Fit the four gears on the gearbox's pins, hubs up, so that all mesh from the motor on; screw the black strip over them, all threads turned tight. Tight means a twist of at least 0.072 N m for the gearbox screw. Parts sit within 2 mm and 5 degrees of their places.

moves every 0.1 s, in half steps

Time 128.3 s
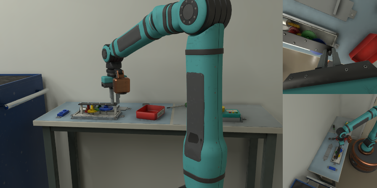C512 R468575551500600500592501540014

hold
R501496498500500500485
hold
hold
hold
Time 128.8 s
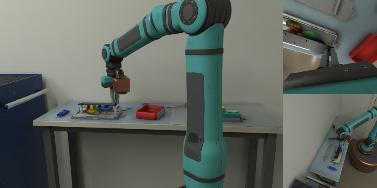C512 R468575551500600500592500540008

R501496498500524500500
R501496498500566500500
R501498498500606500500
R503498499500630500500
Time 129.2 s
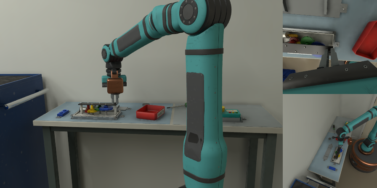C512 R467575551500600500600500505008

R502498498500638500500
R502496498500642500500
R501496498500644500500
R501496497500644500500
